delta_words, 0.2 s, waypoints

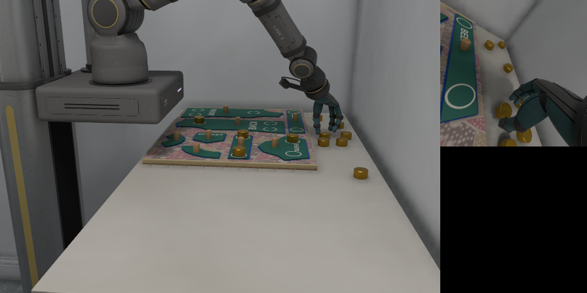R 284 334 1189, 0 100 0, 83 0 55, 39, tips 12 13 105, 18 65 106, 3 65 105. Base. Camera 365, 0 31 95, 100 0 0

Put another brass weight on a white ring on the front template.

R down 14 close 11t501507500i500494500m500495500 B500500500
